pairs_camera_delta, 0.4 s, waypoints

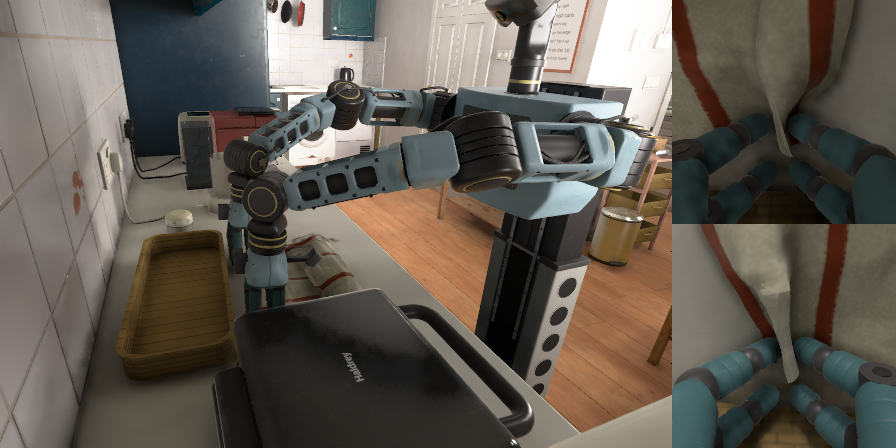R -205 72 880, -12 93 36, 40 38 -83, 6, tips 18 -8 131, 19 14 132, -19 11 131, -19 -11 131. L -126 161 683, -12 92 37, 31 39 -87, 11, tips 18 10 131, 19 -17 131, -19 -11 131, -19 11 131. Base. Camera 442, 3 -92 -40

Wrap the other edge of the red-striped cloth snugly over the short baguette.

R: position x=+2 y=+3 z=-3 rotation rx=+0.0 ry=-0.1 rz=+0.0 grip=-6 thumb thumb_x=+0 thumb_y=+8 thumb_z=+0 index index_x=+0 index_y=-7 index_z=-1 middle middle_x=+0 middle_y=-8 middle_z=+0 ring ring_x=+0 ring_y=+8 ring_z=+0 | L: position x=-2 y=+0 z=+4 rotation rx=-0.1 ry=+0.1 rz=+0.0 grip=-11 thumb thumb_x=+0 thumb_y=-8 thumb_z=+0 index index_x=+0 index_y=+7 index_z=+0 middle middle_x=+0 middle_y=+8 middle_z=+0 ring ring_x=+0 ring_y=-8 ring_z=+0 | base forward=+0 left=+0 turn_left=+0.0
